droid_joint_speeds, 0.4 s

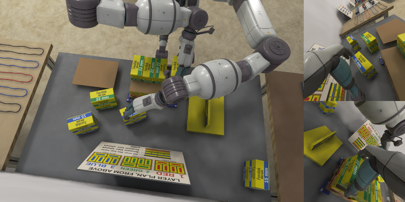R joints 144 30 -101 136 70 -101 103, 544 -34 189, -2 -26 -97, 100 -6 -1, 119, tips 21 -11 152, 30 133 151, 7 125 154. L joints 123 18 -85 85 93 -58 -8, 774 -183 166, 0 0 -100, -28 96 0, 119, tips 22 23 147, 30 -139 148, 6 -139 150. Torso joints 315. Camera 1075 -135 1037, -38 -2 -93, -6 100 1

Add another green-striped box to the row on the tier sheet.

[-0.01, 0.00, -0.02, 0.02, -0.04, -0.02, 0.02, 0.12, 0.000, 0.000, 0.000, -0.001, -0.003, 0.000, 0.000, 0.000, 0.000, 0.00, 0.00, 0.00, 0.00, 0.00, 0.00, 0.00, 0.00, 0.000, 0.000, 0.000, 0.000, 0.000, 0.000, 0.000, 0.000, 0.000, 0.000]
